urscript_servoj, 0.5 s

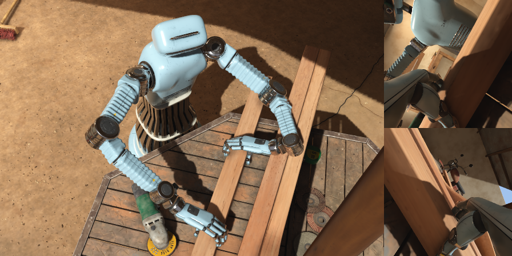R joints 115 77 -118 90 8 0 76, 757 -238 797, 38 -18 -91, 72 68 16, 76, tips 17 45 129, 25 137 128, 7 137 128, -11 138 123, -28 136 106. L joints 77 42 -36 66 124 -106 -111, 540 50 791, 8 -40 -91, 84 52 -16, 78, tips 17 -38 128, 25 -133 128, 7 -133 128, -11 -134 122, -27 -132 106. Torso joints 182. Camera 1103 -545 2201, -46 30 -83, 53 85 1
servoj([2.0024, 1.3481, -2.0565, 1.5621, 0.1310, -0.0073, 1.3332]) # right
rq_move(76) # right
set_thumb([0.017, 0.045, 0.129]) # right
set_index([0.025, 0.137, 0.128]) # right
set_middle([0.007, 0.137, 0.128]) # right
set_ring([-0.011, 0.138, 0.123]) # right
set_little([-0.028, 0.136, 0.106]) # right
servoj([1.3381, 0.7364, -0.6282, 1.1565, 2.1663, -1.8555, -1.9286]) # left
rq_move(70) # left
set_thumb([0.017, -0.038, 0.128]) # left
set_index([0.025, -0.133, 0.128]) # left
set_middle([0.007, -0.133, 0.128]) # left
set_ring([-0.011, -0.134, 0.122]) # left
set_little([-0.027, -0.132, 0.106]) # left
set_torso([0.182])

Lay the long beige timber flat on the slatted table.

servoj([1.8943, 1.2785, -1.9855, 1.3356, -0.1938, 0.1357, 1.6526]) # right
rq_move(111) # right
set_thumb([0.016, 0.059, 0.129]) # right
set_index([0.024, 0.123, 0.128]) # right
set_middle([0.006, 0.131, 0.128]) # right
set_ring([-0.011, 0.136, 0.123]) # right
servoj([1.4491, 0.6139, -0.6842, 0.9400, 2.0539, -1.8668, -2.0249]) # left
rq_move(106) # left
set_thumb([0.016, -0.053, 0.129]) # left
set_index([0.024, -0.120, 0.128]) # left
set_middle([0.006, -0.125, 0.127]) # left
set_ring([-0.011, -0.131, 0.122]) # left
set_little([-0.027, -0.131, 0.106]) # left
set_torso([0.184])
